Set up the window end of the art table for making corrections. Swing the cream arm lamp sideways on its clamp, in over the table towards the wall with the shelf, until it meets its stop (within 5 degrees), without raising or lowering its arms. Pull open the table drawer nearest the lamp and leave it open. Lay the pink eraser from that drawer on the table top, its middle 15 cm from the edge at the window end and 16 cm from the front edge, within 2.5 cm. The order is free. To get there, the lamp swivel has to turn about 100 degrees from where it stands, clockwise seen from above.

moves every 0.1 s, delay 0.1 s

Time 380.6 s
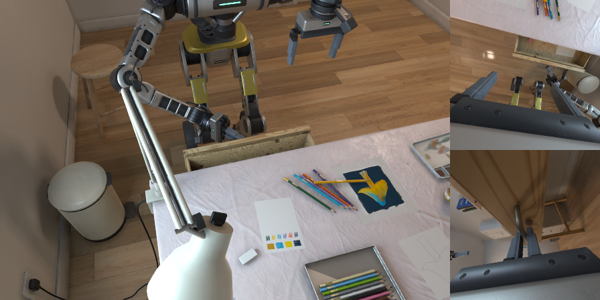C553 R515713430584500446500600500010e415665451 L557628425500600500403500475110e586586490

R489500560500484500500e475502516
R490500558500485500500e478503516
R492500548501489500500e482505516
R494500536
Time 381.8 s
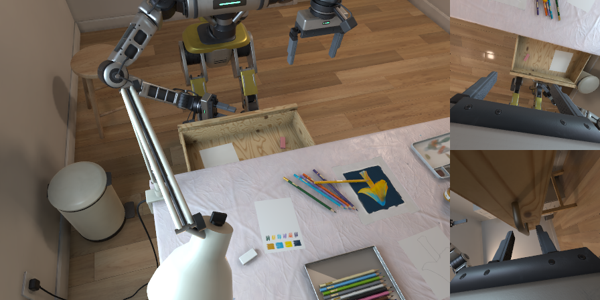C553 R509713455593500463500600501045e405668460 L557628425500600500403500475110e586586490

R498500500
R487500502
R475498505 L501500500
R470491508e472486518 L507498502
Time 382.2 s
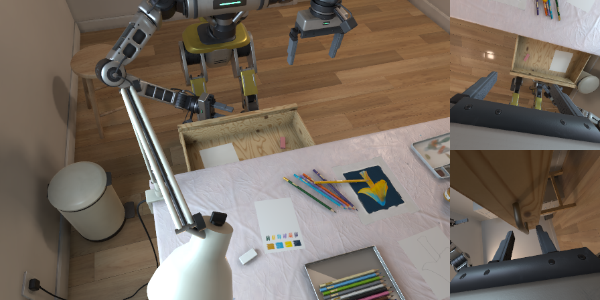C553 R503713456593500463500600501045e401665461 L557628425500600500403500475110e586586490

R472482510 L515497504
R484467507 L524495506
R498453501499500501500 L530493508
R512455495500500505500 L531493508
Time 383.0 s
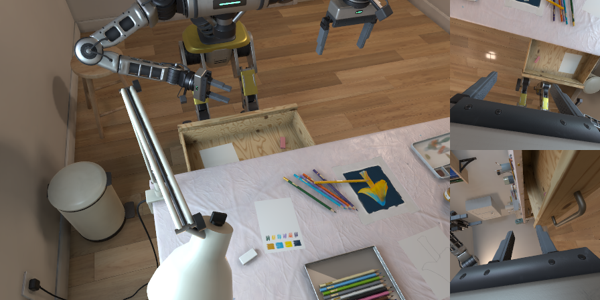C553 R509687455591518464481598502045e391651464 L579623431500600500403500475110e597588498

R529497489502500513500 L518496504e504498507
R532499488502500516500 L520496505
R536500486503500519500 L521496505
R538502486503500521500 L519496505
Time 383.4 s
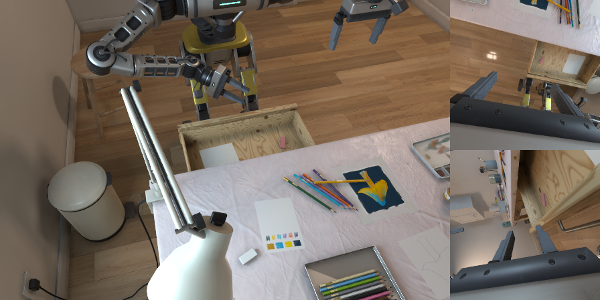C553 R522686450586538465461592504045e410642446 L587621433500600500403500475110e600588501

R537504486503500524500 L514497503
R535505486503501526500 L508498502
R532506487503501527500
R528506489504500528500
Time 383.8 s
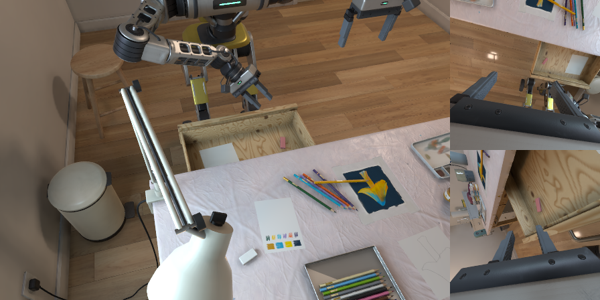C553 R538688444565568467429570506045e443616438 L591620434500600500403500475110e601588502

R525506489504500527500e566456518 L500500500
R523505490503501526500e554482515
R523507491503500526500e551501513
R523509491504500527500
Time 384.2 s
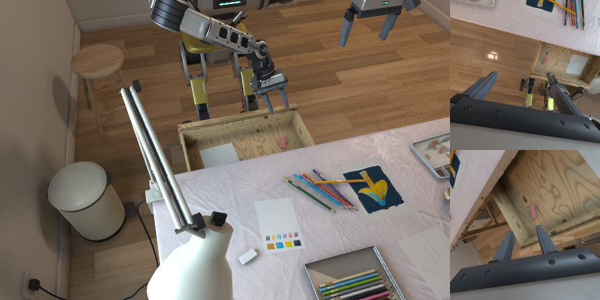C553 R549690439532590470407536509045e469606445 L591620434500600500403500475110e601588502

R518516491504500526500
R511523491503500523500
R504521492502500515500e527530508
R500513495501500508500e510521502
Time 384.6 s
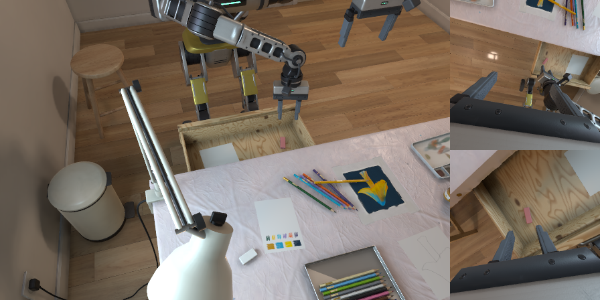C553 R554699435500597474400503510045e488618451 L591620434500600500403500475110e601588502

R499506497
hold
hold
hold
hold
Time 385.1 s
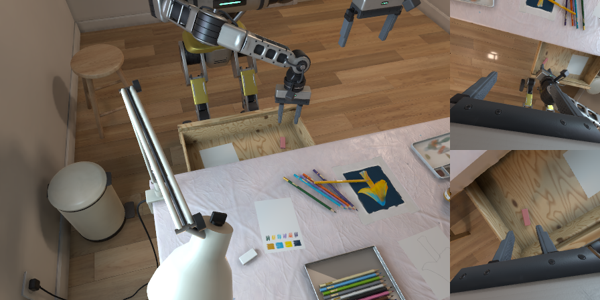C553 R554700435498597474400500510045e489620451 L591620434500600500403500475110e601588502

hold
R499500499
hold
R500500499
hold
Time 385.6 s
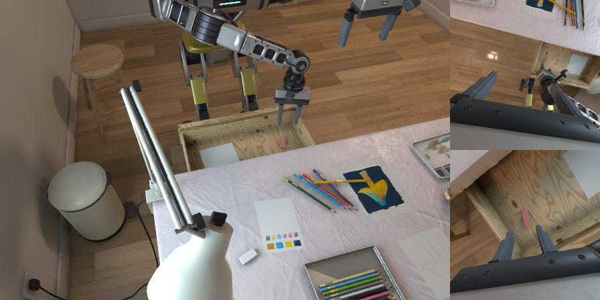C553 R554700434498597474400500510045e488620451 L591620434500600500403500475110e601588502

hold
R499515496e498517496
R498529491e498532494
R497535489e498536495
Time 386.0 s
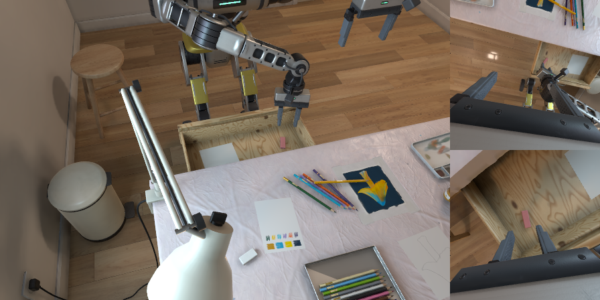C553 R554707432497597474400500510045e488627449 L591620434500600500403500475110e601588502

R497532490
R498527492
R499520494
R500515497e500517501
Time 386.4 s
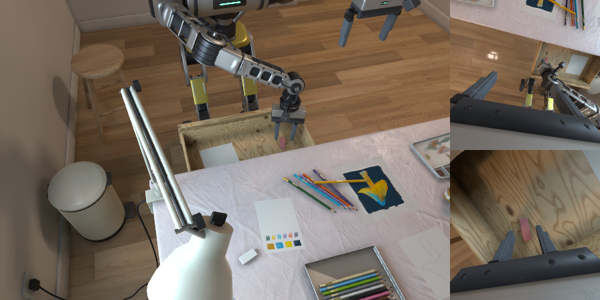C553 R553719429498597474400500510045e488638450 L591620434500600500403500475110e601588502

R500510497
R500505498
hold
hold
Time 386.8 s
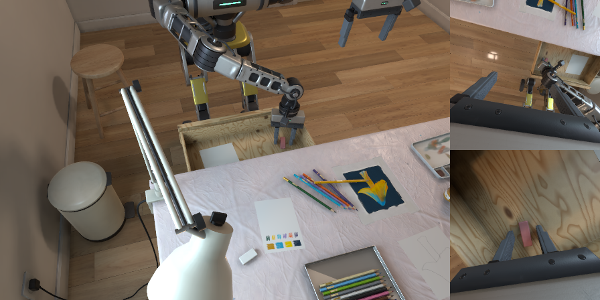C553 R553722428498597474400500510045e488641450 L591620434500600500403500475110e601588502

R500500500500501500469
hold
hold
hold
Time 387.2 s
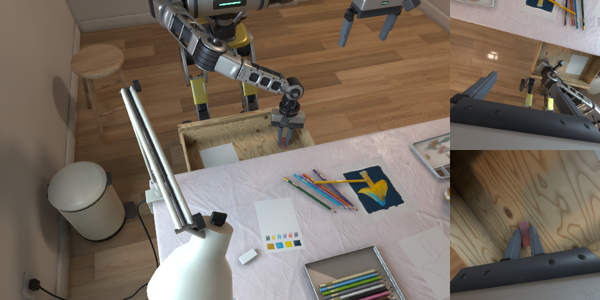C553 R553722428497597474401500511018e488641450 L591620434500600500403500475110e601588502

R500499501
R500491503500499500494
R500481504
R500470506
R499462505
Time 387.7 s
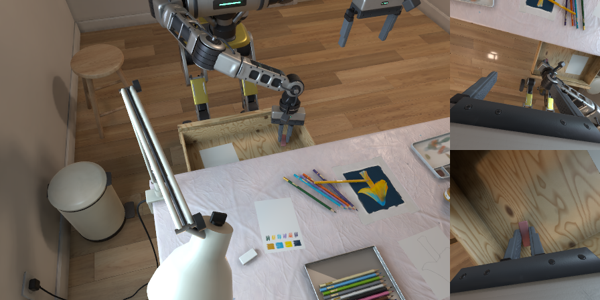C553 R553716429498597474400500510017e486636448 L591620434500600500403500475110e601588502

R496458499
R493459493
R491460488e488476495
R490462486e489477496
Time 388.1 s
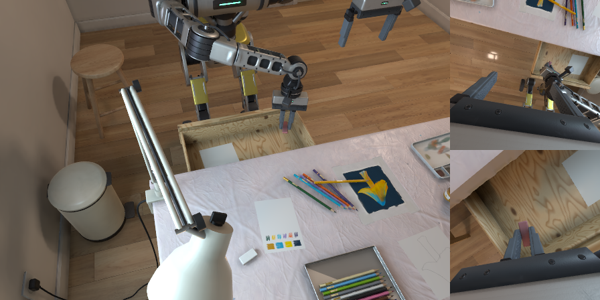C553 R550695427498597474400500510017e481625446 L591620434500600500403500475110e601588502

R492469489e491484497
R494479492e495488499
R497489496e497495499
Re499500499
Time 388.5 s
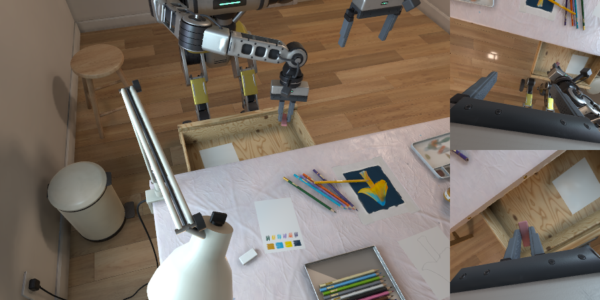C553 R548685424498597474400500510017e478620445 L591620434500600500403500475110e601588502

hold
hold
hold
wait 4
R494498491499500500509
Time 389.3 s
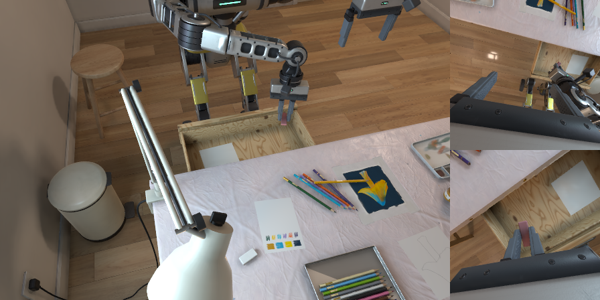C553 R547685424498597474400500510017e478620445 L591620434500600500403500475110e601588502

R487496481498499500500
R479494470496497500500
R473492462494496500500e475493492
R471492458494496500500e474493493
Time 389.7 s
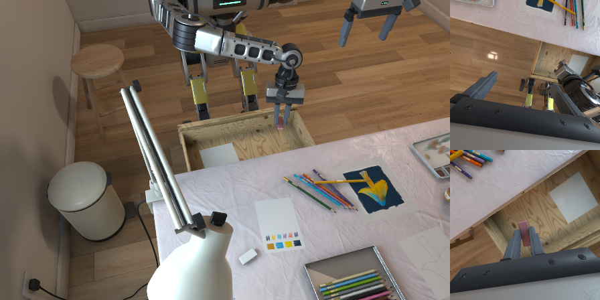C553 R541683413498595470400501507018e470618442 L591620434500600500403500475110e601588502

R471494458495496500500e474496494
R471496458494496500500
R470497458494496500500
R471499458494496500500
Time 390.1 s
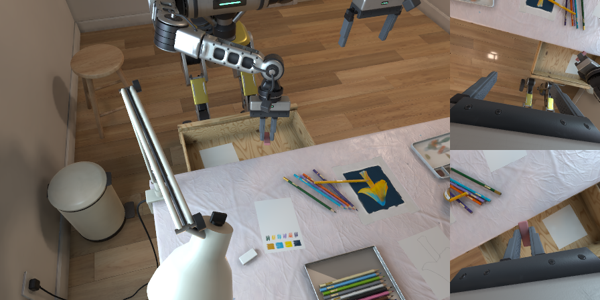C553 R528681395501592461400501500018e459618439 L591620434500600500403500475110e601588502

R471500458494496500500
R471501458494496500500
R471502458494496500500
R471502458494496499500e487506498
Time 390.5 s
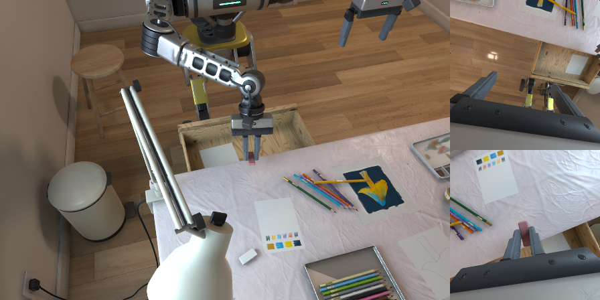C553 R513681373504588453400501493018e451622437 L591620434500600500403500475110e601588502

R470501458494496499500
R471501458494496500500
R471502459494496500500
R472502459494496500500
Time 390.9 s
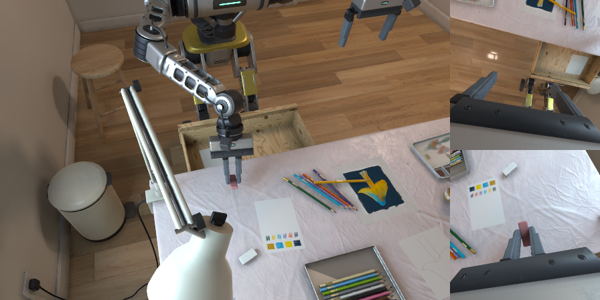C553 R502682357507584447401501487018e447626437 L591620434500600500403500475110e601588502

R473505461494496500500
R482511473495497500500
R491516486
R497517494
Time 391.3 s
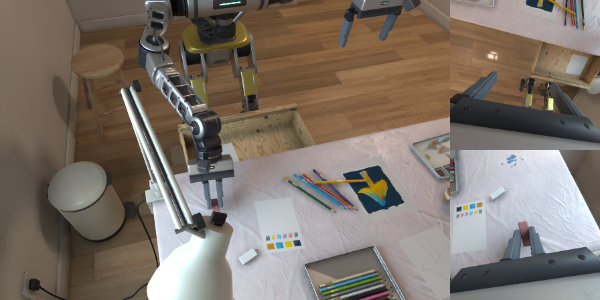C553 R492685342510580441402500482018e450633437 L591620434500600500403500475110e601588502

R500517498
R501512500
R501507501500500500509
hold
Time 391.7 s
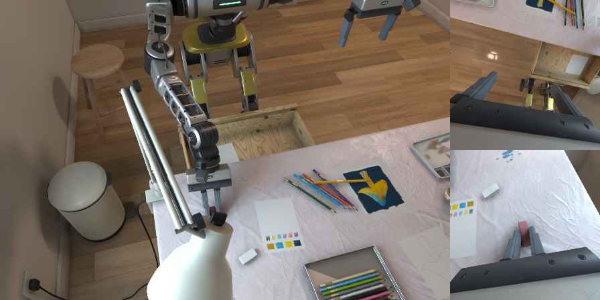C553 R491691341510580441402500482019e452637437 L591620434500600500403500475110e601588502

hold
hold
hold
hold
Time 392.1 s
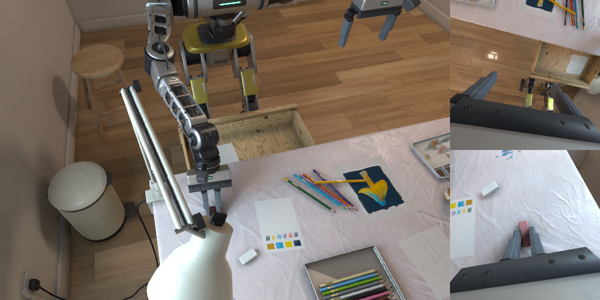C553 R492692341510580441402500482019e452637437 L591620434500600500403500475110e601588502

R500500500500500500526
hold
hold
hold
R500496503
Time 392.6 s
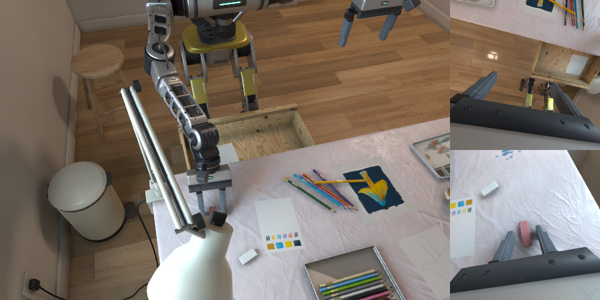C553 R492692341510580441402500482045e452637437 L591620434500600500403500475110e601588502

R499489508
R497480513e475478499 Le500500499
R495472519e469472502
R494467522e469472504
